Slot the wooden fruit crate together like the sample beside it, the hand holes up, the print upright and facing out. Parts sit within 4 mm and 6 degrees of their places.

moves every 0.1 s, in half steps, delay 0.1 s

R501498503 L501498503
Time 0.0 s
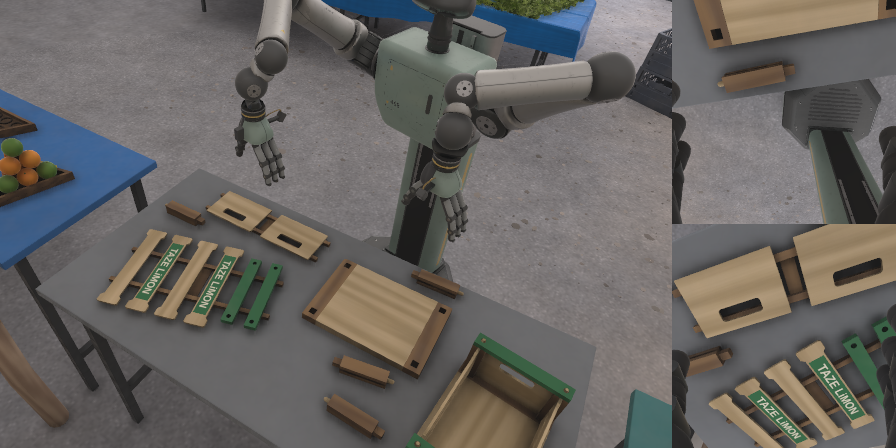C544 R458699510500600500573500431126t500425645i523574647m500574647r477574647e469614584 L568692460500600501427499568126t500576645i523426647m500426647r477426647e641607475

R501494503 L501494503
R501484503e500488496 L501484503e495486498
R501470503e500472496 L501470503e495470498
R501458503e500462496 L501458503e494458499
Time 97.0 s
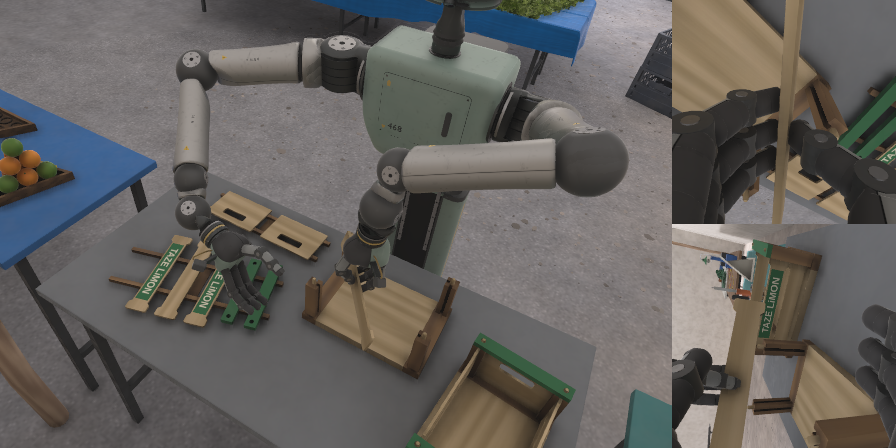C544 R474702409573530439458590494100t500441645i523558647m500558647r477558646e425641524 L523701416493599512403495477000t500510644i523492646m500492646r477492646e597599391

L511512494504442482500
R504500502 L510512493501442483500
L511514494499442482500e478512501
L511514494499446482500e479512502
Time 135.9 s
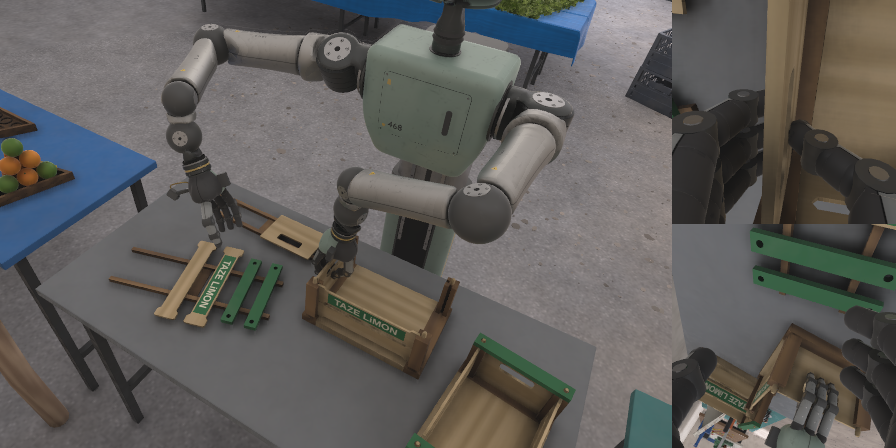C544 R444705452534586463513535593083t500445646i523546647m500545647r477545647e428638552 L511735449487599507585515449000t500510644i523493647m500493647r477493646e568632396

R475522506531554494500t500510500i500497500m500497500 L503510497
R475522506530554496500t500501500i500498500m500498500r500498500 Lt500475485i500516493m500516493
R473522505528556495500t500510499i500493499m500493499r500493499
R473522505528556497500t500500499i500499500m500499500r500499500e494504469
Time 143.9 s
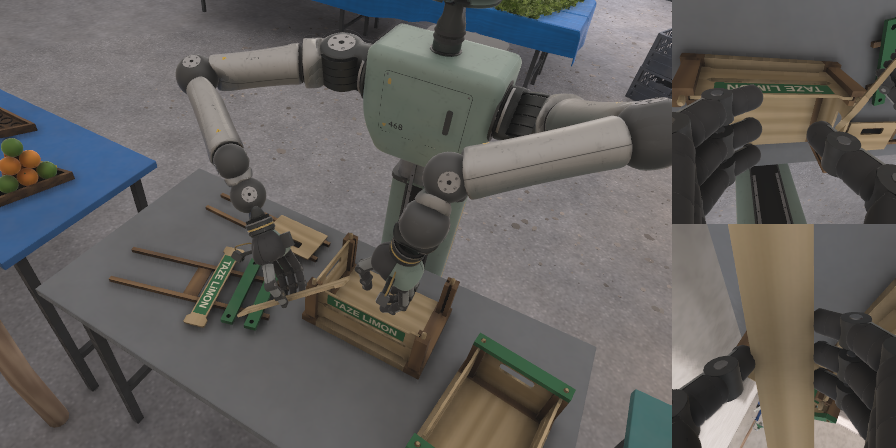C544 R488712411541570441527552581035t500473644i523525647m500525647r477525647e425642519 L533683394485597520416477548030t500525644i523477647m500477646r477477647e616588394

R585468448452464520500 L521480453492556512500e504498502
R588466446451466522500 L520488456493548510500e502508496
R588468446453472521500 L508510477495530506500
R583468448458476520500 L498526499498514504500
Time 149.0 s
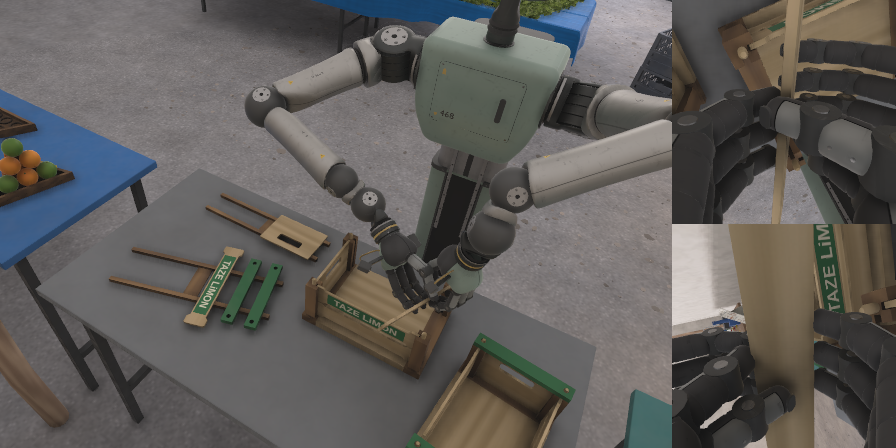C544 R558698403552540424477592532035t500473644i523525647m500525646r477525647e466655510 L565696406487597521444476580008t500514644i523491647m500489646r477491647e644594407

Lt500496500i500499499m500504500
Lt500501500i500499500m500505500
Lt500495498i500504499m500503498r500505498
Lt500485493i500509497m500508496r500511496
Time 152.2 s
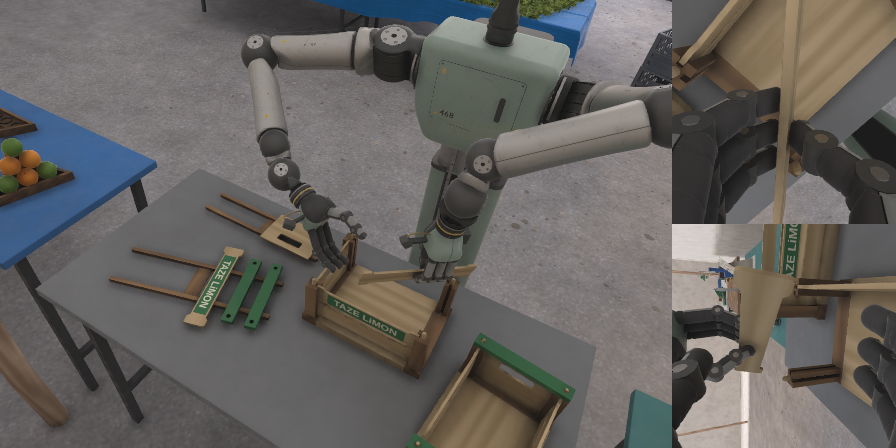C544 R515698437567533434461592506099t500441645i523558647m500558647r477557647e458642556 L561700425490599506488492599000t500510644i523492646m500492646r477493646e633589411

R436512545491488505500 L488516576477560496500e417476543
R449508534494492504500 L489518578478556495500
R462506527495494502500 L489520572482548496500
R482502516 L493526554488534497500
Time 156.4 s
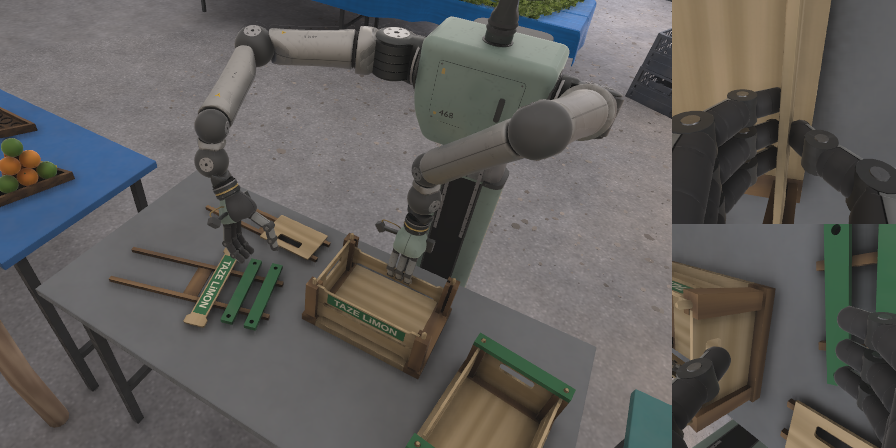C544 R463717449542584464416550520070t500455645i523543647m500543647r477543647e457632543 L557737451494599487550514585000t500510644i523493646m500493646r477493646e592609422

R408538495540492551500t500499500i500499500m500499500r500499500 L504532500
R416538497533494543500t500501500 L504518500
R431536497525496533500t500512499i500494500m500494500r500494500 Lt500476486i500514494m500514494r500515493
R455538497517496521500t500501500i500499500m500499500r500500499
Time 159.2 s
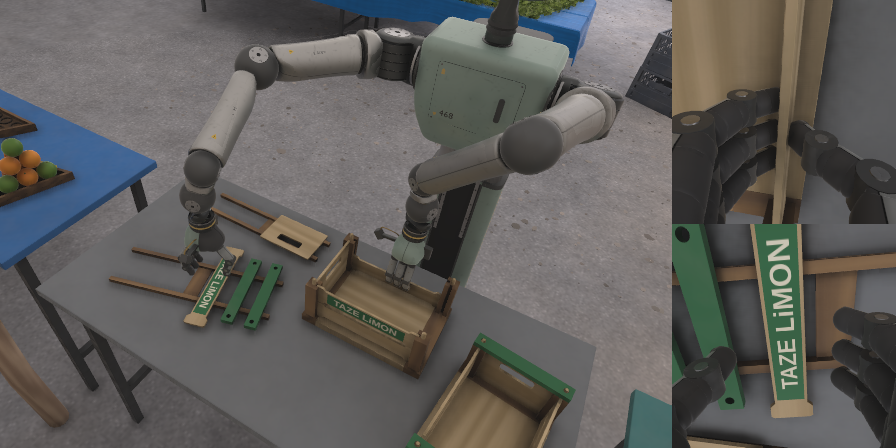C544 R435735448500600500403500524064t500458645i523540647m500540647r477540647e463631509 L557742452493599487551515585000t500510644i523492646m500492646r477493647e591614422

R504560502t500511500i500489500m500489500r500489500 Li500499500
R504550502t500512500i500489500m500489500r500489500
R503538503t500512500i500488500m500488500r500488500 Lt500500499i500499500m500499500r500499500
R504520502t500504499i500498499m500498499r500497499 Lt500502500i500497500m500497500r500497500
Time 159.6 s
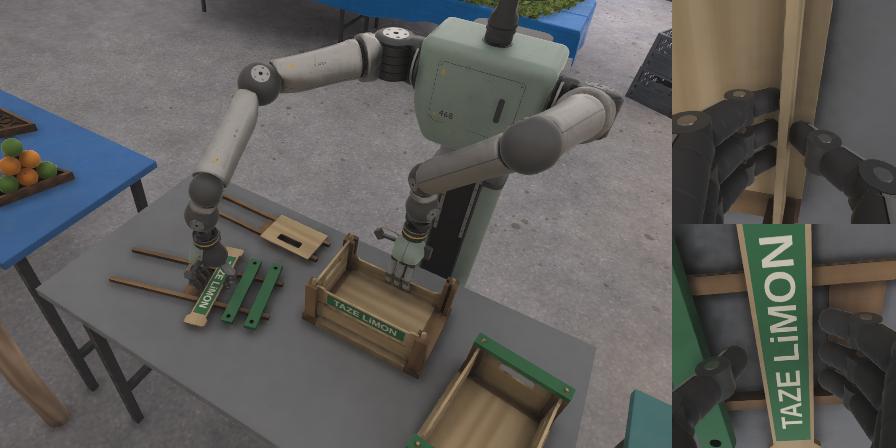C544 R435749448500600500403500524044t500468645i523530647m500530647r477530647e464638506 L557742452493599487551515585004t500512644i523490646m500491646r477491647e591614422

Rt500513496i500494498m500494498r500493498 L502498501t500507500i500492500m500492500r500492500
R504500502t500524491i500489496m500489496r500488496 L503482499t500513501i500490500m500489500r500489500
Rt500529489i500485496m500485496r500485496 L504462500i500490500m500490500r500489500
Rt500527489r500485496 L504442502t500507501m500493500
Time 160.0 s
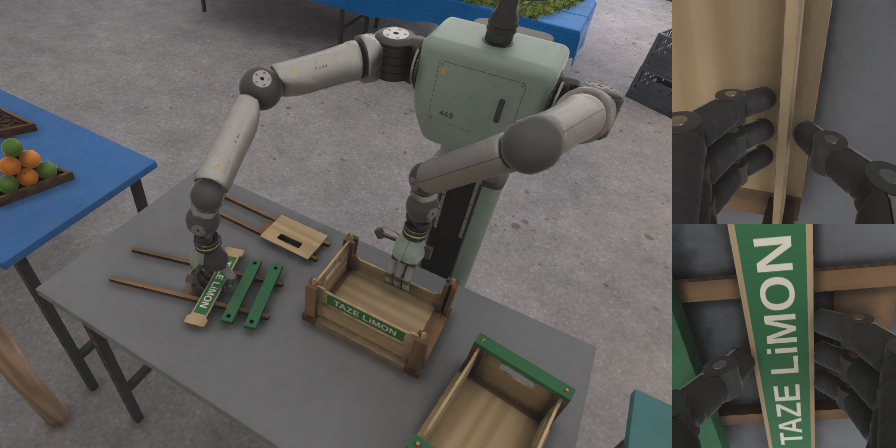C544 R435752448500600500403500524036t500472645i523526646m500526646r477526646e465640506 L557741451493599487551515585016t500518644i523484646m500484646r477484647e591612421

Rt500527489i500485496m500485496r500484496 L504428502
L503418503
L501412503
L502418501
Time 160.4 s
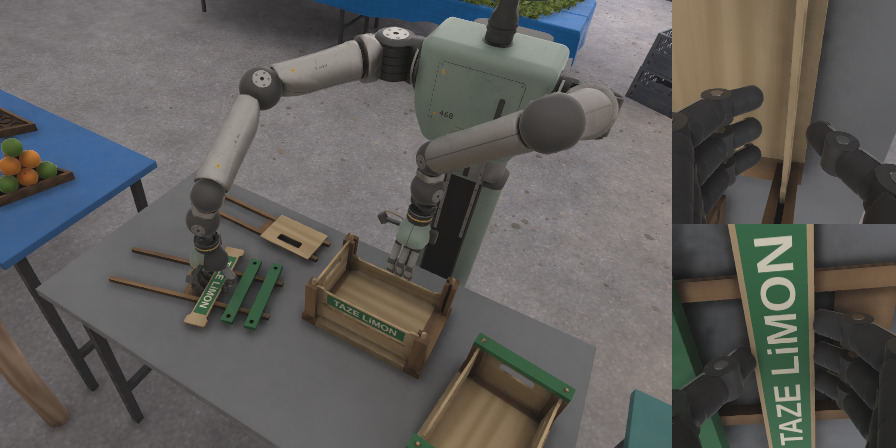C544 R435752448500600500403500524035t500473644i523526646m500526646r477526646e465640506 L557726452493599487550515585029t500524645i523478646m500477646r477477647e596601422

L502432501
L504460502
hold
hold
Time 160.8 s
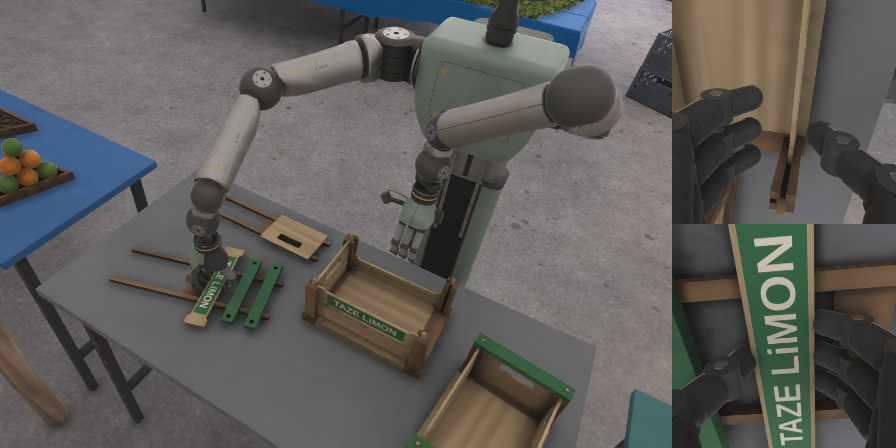C544 R435752448500600500403500524035t500473644i523526646m500526646r477526646e465640506 L557712452493599486550515585030t500524645i523477646m500477646r477477647e603591423

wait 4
L502500501
hold
hold
L504500500
R502494501 L498496499502498501500
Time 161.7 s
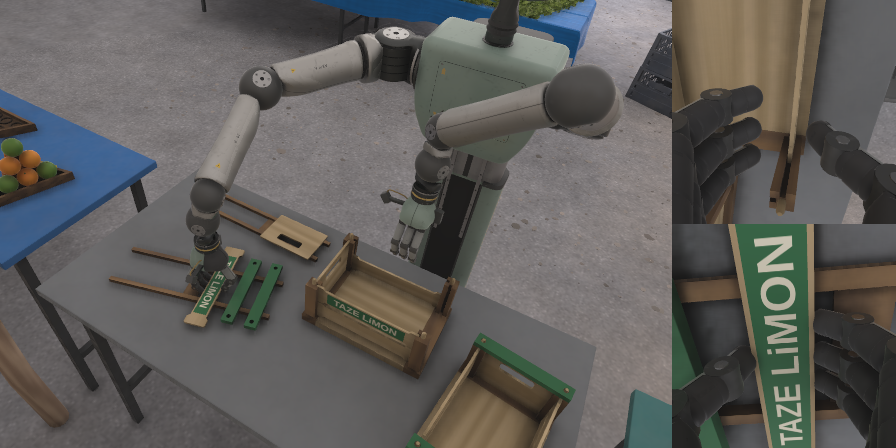C544 R435752448500600500403500524035t500473644i523526646m500526646r477526646e465640506 L557712452494599487550515585030t500524645i523477646m500477646r477477647e602591423

R504468502 L473478492505486502500
R509438500496502498500 L445458482510472507500
R532418497485512489500 L426442475516458507500
R556414497474522480500 L418436472521448507500
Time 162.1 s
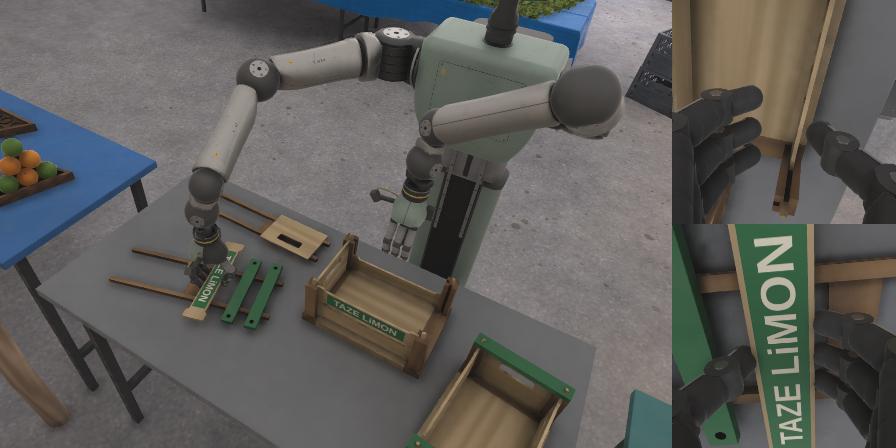C544 R436743448501600497403502526035t500473644i523526646m500526646r477526646e463636509 L549707449492599491537511592030t500524645i523477646m500477646r477477647e604590422

R577416495466528469500 L416436473524444506500
R587424493462530463500 L419442474524442504500
R588430489462532459500 L422442473525442503500
R588436489462532454500 L423442472525442503500
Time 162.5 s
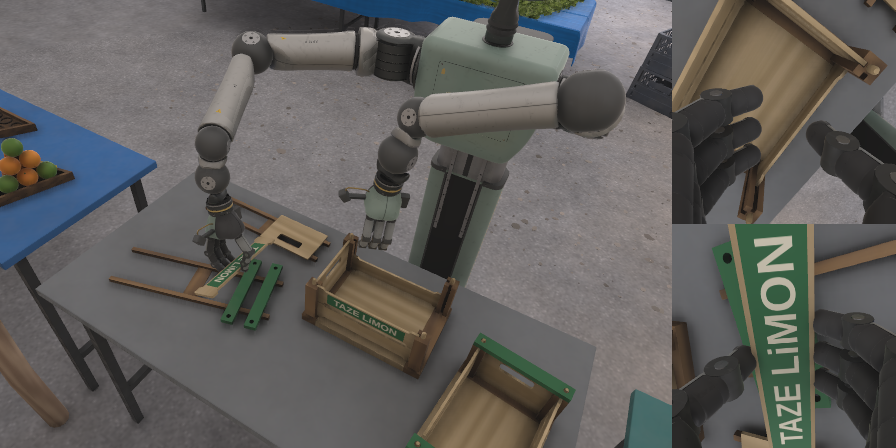C544 R453726446520593470414531541035t500473644i523526646m500526646r477526646e457632533 L530694443490599505494494600030t500524645i523477646m500477646r477477647e606591420

R588436489463530450500 L419442470524444500500
R588436489465528447500 L419444474523448497500
R590436490467524446500 L423454481519458497500
R589436492468520448500 L432470485514468498500
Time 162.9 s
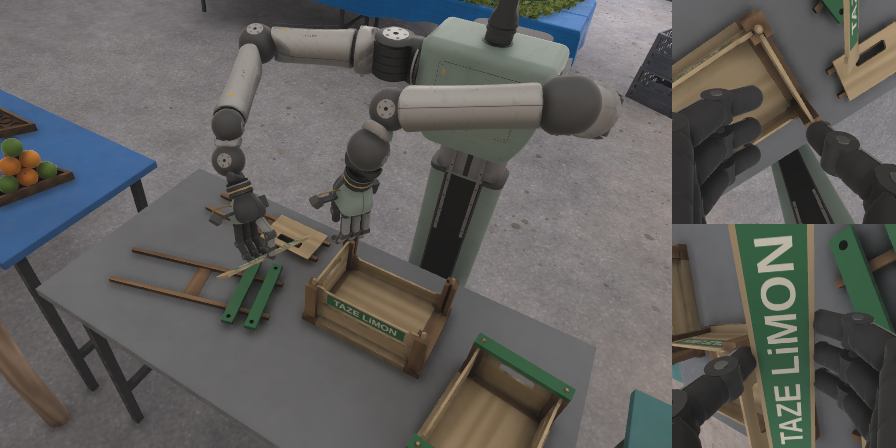C544 R472712443540570441442569544035t500473644i523526646m500526646r477526646e458636555 L511682438486597518455478587030t500524645i523477646m500477646r477477647e599595423

R581440491474516455500 L456498495509482500500
R572450491482512463500 L480522506504492502500
R559458491486508472500 L495522506
R545470494489504480500
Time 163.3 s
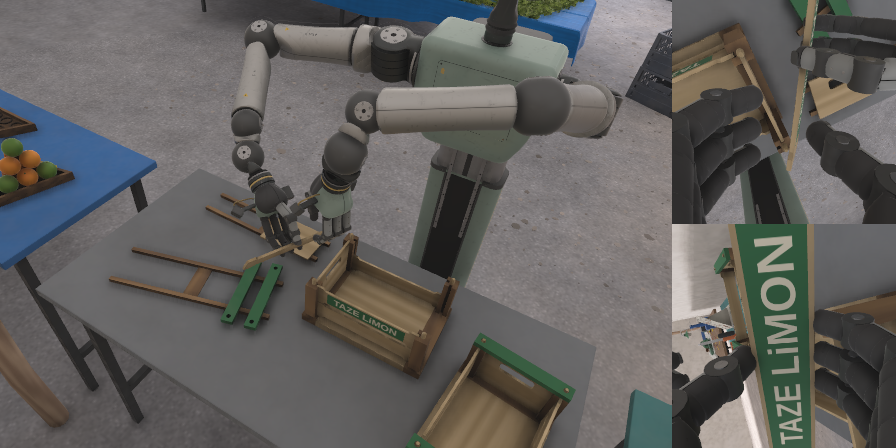C544 R488700440551546427471589535035t500473644i523526646m500526646r477526646e460638565 L502683438485596522445474579030t500524645i523477646m500477646r477477647e591599428

R525484498
hold
hold
R502498501
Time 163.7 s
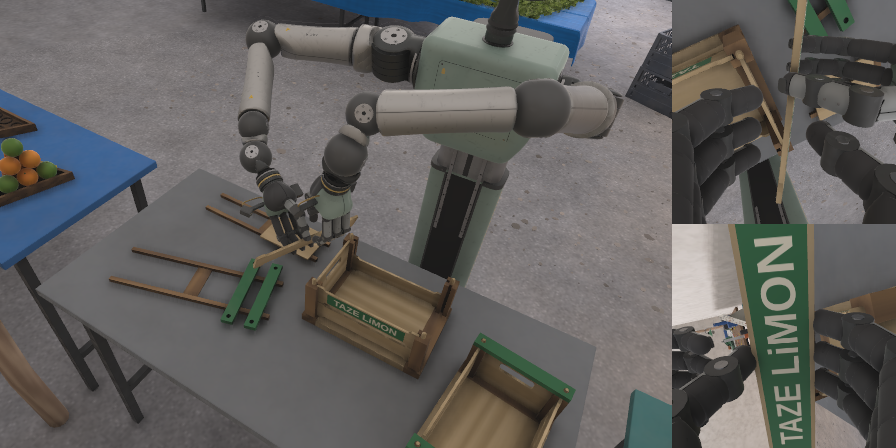C544 R492697440552540425477592532035t500473644i523526646m500526646r477526646e460638566 L502683438485596521445474579030t500524645i523477646m500477646r477477647e590600427

hold
hold
R504498502
L504496500
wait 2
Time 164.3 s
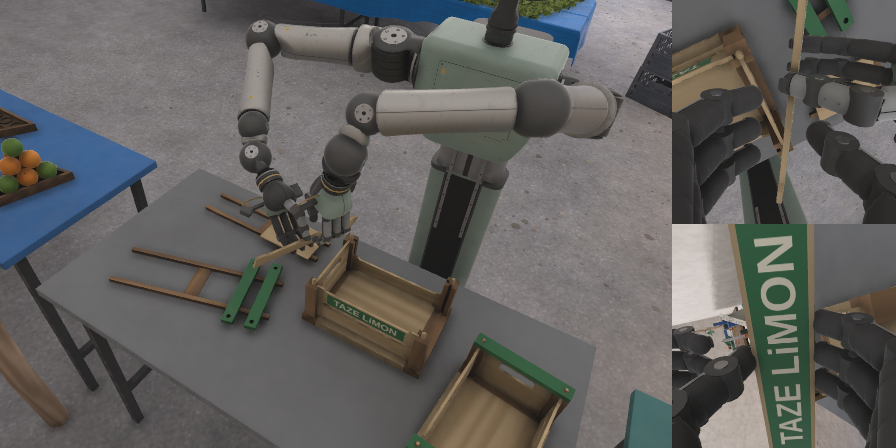C544 R492697440552540425477592532035t500473644i523526646m500526646r477526646e460638567 L502683438485596521445474579030t500524645i523477646m500477646r477477647e591600427

hold
L497530512498500499500t500496500i500503500m500503500r500504500
L488558521498502499500t500495500i500505500m500505500r500506500
L487562523t500495500
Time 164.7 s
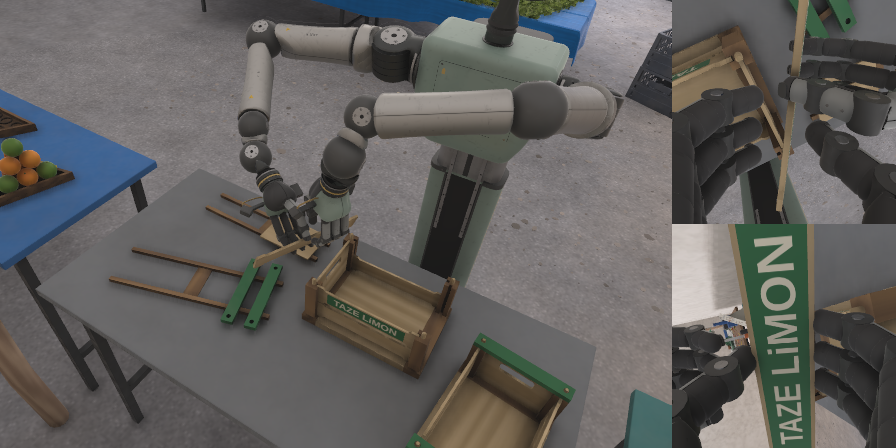C544 R492697440552540425477592532035t500473644i523526646m500526646r477526646e460638567 L501687439485597521445474580027t500523645i523479646m500478646r477479647e590601428

L490546517t500495500i500505500m500505500r500506500
L498524510t500495500i500505500m500505500r500506500
L505508504t500495500i500505500m500505500r500506500
Lt500495500i500505500m500505500r500506500
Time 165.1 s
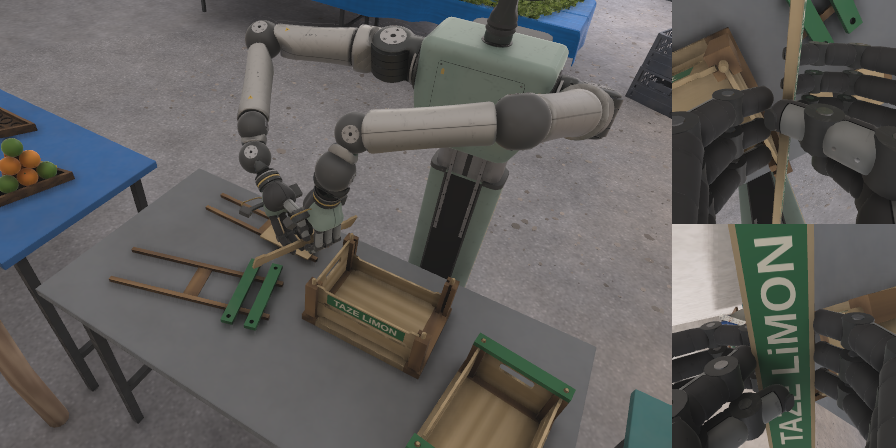C544 R492697440552540425477592533035t500473644i523526646m500526646r477526646e460638567 L499695442485597521446474580017t500518645i523484647m500483647r477485647e586607429

L504498502t500495500i500505500m500505500r500506500
Lt500495500i500505500m500505500r500506500
Lt500495500i500505500m500505500r500506500
Lt500499500i500505500m500505500r500501499
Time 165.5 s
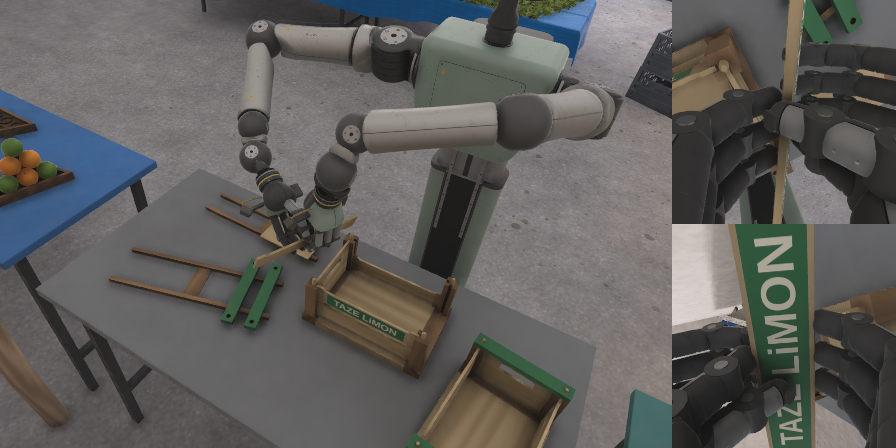C544 R492697440553540425477592533035t500473644i523526646m500526646r477526646e460638566 L499696442485597521446474580005t500513645i523490647m500490647r477492648e586607429

Li500503500m500505500
Lt500489495i500505498m500504498r500508497
Rr500483495 Lt500478489i500509495m500509495r500513495
Lt500471483i500514493m500513493r500517493
hold
Lt500473484
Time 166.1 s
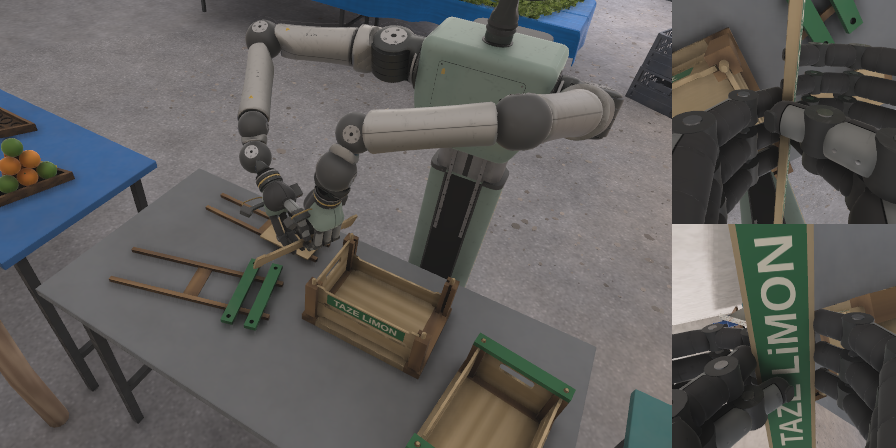C544 R492697440553540425477592532035t500473644i523526646m500526646r477526646e460638566 L499696442485597521446474580000t500511645i523493646m500493646r477493647e586607429

Li500514493
R504498502500502500500
hold
hold
R504494502t500520493i500489497m500488497r500487496 L504494502
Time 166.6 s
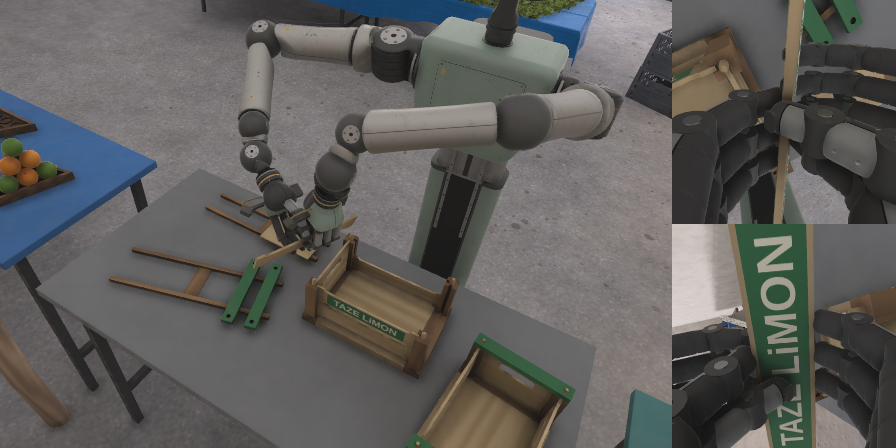C544 R492697440552540424477592533035t500473644i523526646m500526646r477526646e460638567 L499696442485597521446474580000t500511645i523493646m500493646r477493647e586607429

R504492500t500507498i500496499m500496499r500496499 L504490500
Rt500499500i500501500m500501500r500501500
R504496502
Ri500501500m500501500r500501500
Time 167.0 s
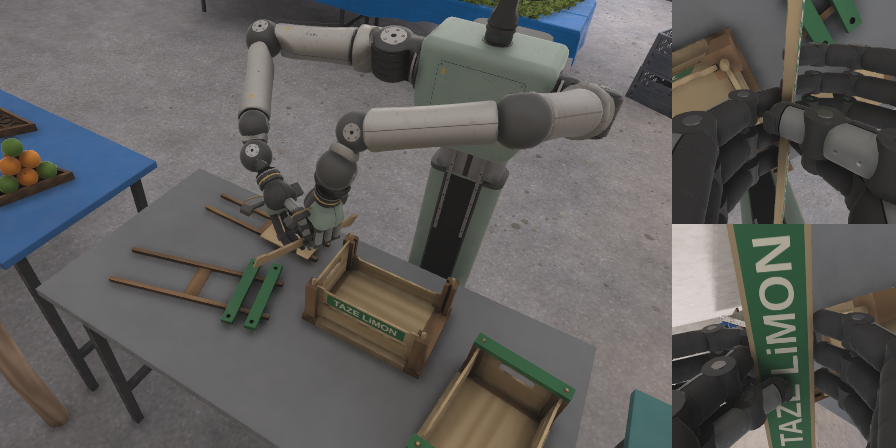C544 R492696440552540424477592533038t500471645i523527646m500527646r477527647e460638567 L499695442485597521446474580000t500511645i523493646m500493646r477494647e586606429

Rt500500499i500501500m500501500r500501500
Rt500498500i500503500m500503500r500503500
R500496504t500493500i500507500m500507500r500507500
R487488525502498501500t500489500i500510500m500510500r500510500 L504498502
R470480546503496503500t500484500i500512500m500511500r500511500
R462482551514486508500t500483500i500512500m500512500r500512500
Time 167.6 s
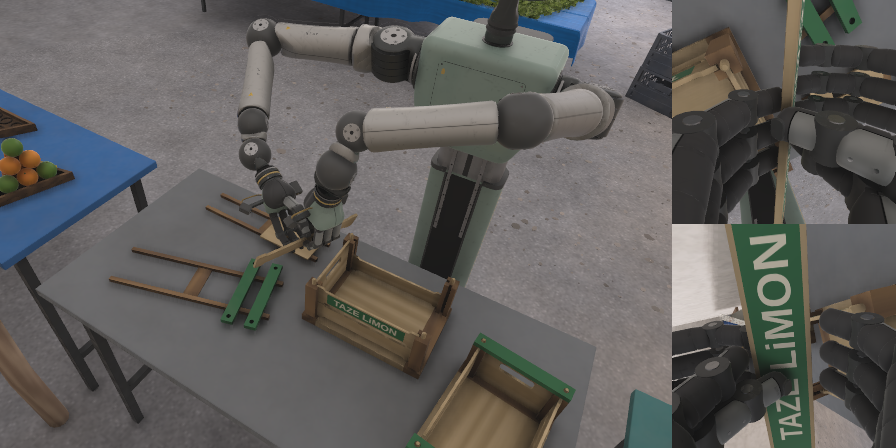C544 R491695442552540425477592533050t500465644i523533646m500533646r477534647e461637569 L499695442485597521446474580000t500511645i523493646m500493646r477494647e586606429

R464490541524474511500i500512500m500512500r500512500 L509498504498502499500
R469506519526472510500t500490500i500512500m500512500r500512500 L537508506493514501500
R477520503525476509500t500491500i500512500m500512500r500511500 L567518506488528503500
R490514498515486507500t500491500i500510500m500510500r500510500e487494452 L589518512482540505500
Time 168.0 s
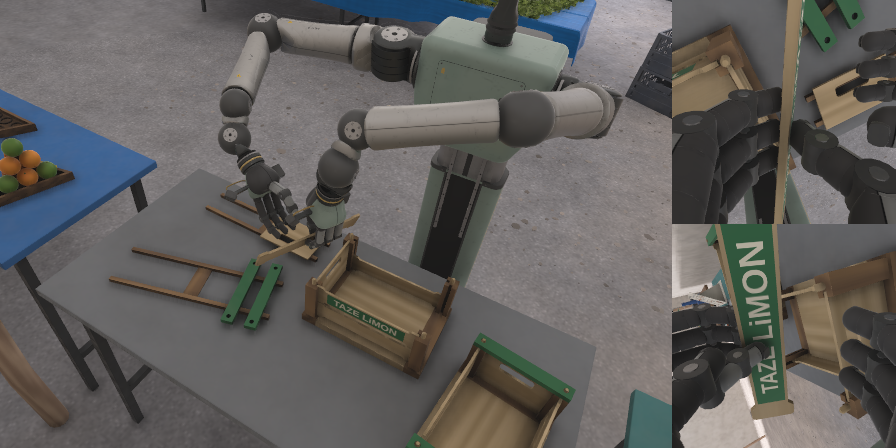C544 R483693451558551437468586540078t500451645i523546646m500546646r477546647e461635568 L500695443486597520447476581000t500511645i523493646m500493646r477494647e588605427

L596514515479548504500
R503498503 L596512521477552503500
L591514522476554500500
L589516516477556498500
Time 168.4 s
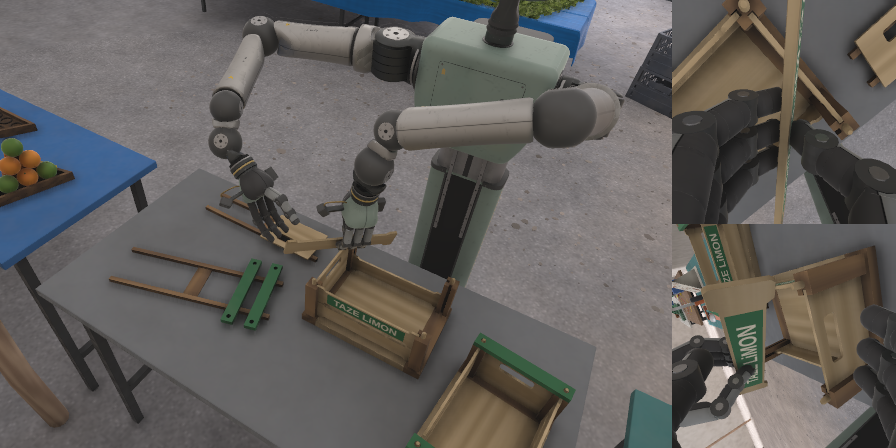C544 R481696450561558447461581544098t500442645i523557646m500557647r477557647e459634563 L522699445488599509481489598000t500511645i523493646m500493646r477494647e599598421

L586516513477556496500
L591516513478554495500e517464512
L591516517479550493500
L585516516484542493500
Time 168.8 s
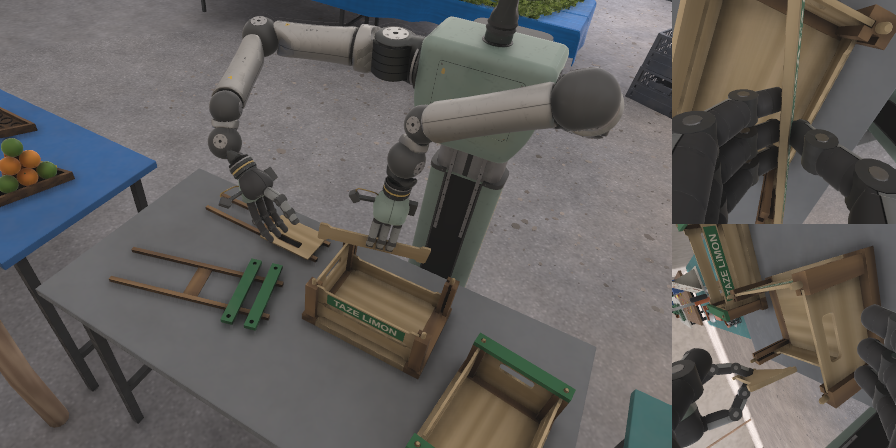C544 R481697450561558447462581544099t500441645i523557646m500557646r477558647e459634562 L541703447491600496523506597000t500511645i523493646m500493646r477494647e605590422

L571518512487534494500
L550524507491522496500
L529526504495510496500
L514516502499504497500
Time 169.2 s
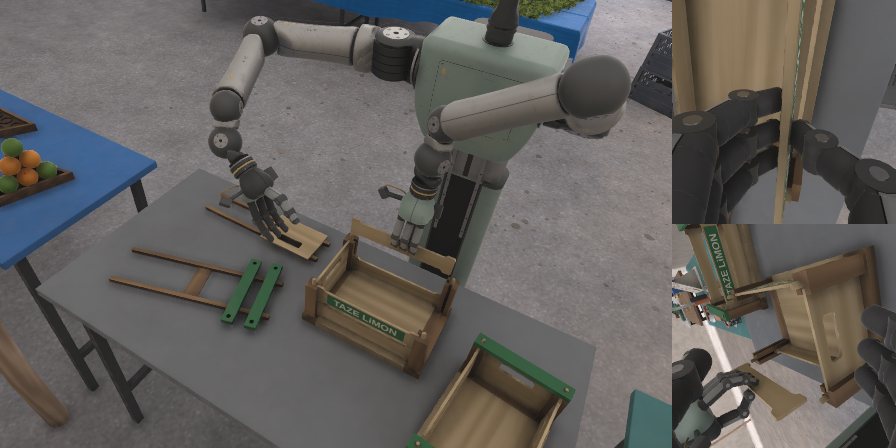C544 R481696451561558447461581544099t500441645i523557646m500557646r477558647e459634562 L556708450493599488548514587000t500511645i523493646m500493646r477494647e606587423

hold
Lt500474485m500514493
hold
R504496502
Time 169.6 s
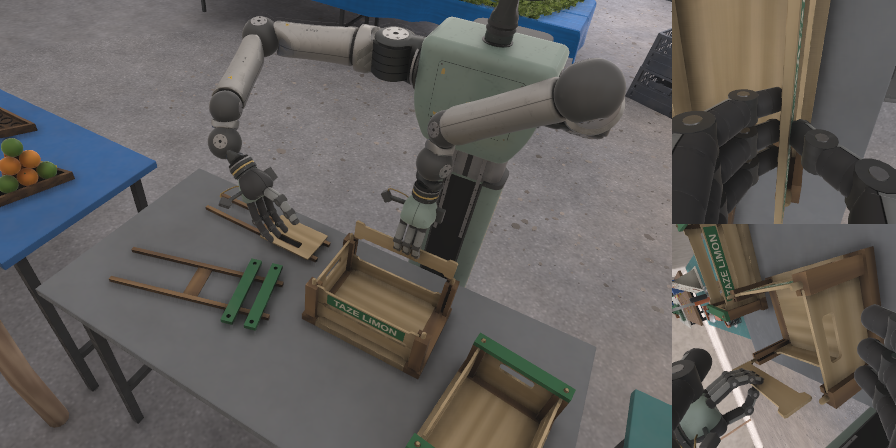C544 R481697450561558447461581544099t500441645i523557646m500557646r477558647e459634562 L557710450494599488550514586000t500511645i523493646m500493646r477494647e605588422

hold
L500500500
R504496502 L499500502
hold
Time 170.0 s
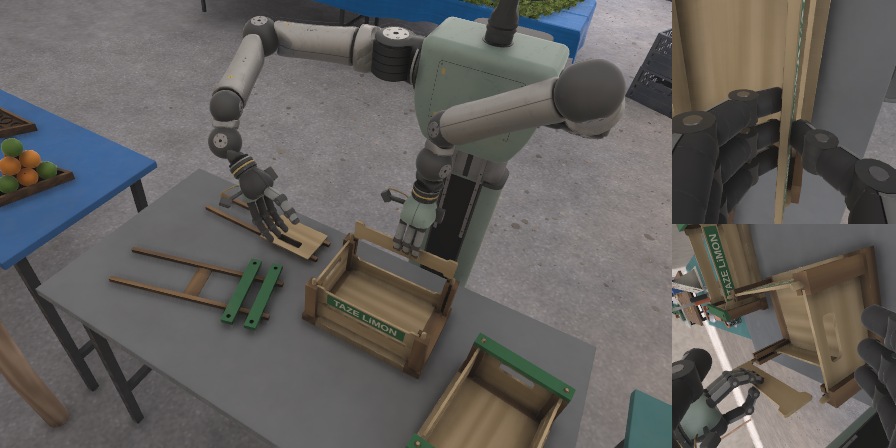C544 R481696451561558447461581544099t500441645i523557646m500557646r477558647e459634562 L557710450494599488549514586000t500511645i523493646m500493646r477494647e605588423

hold
hold
R502498501 L502498505501502498500
L500500511502502496500
L500506509
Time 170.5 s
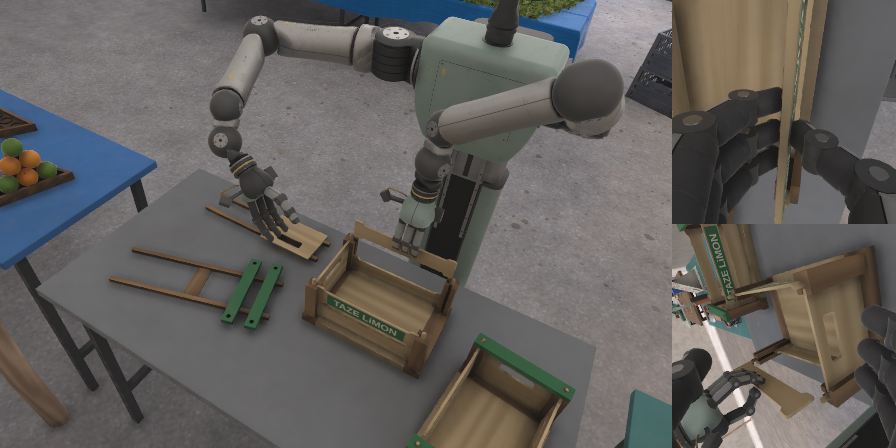C544 R481696451561558447461581544099t500441645i523557646m500557646r477558647e459634562 L557710451495599488550513586000t500511645i523493646m500493646r477494647e605588423

L503510503
L504512502
L504512500
L503512499
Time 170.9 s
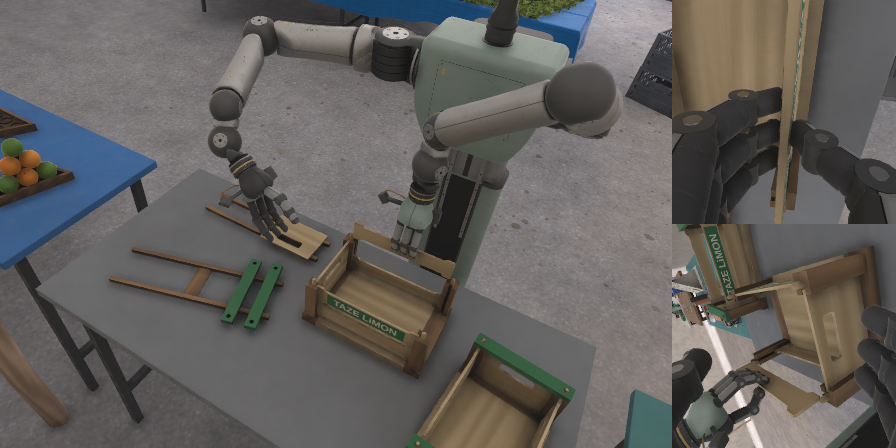C544 R481696451561558447461581544099t500441645i523557646m500557646r477558647e459634562 L557712451495599488550512586000t500511645i523493646m500493646r477494647e603590423

R504498502 L502512501
L501514503
L502514501
L504514500
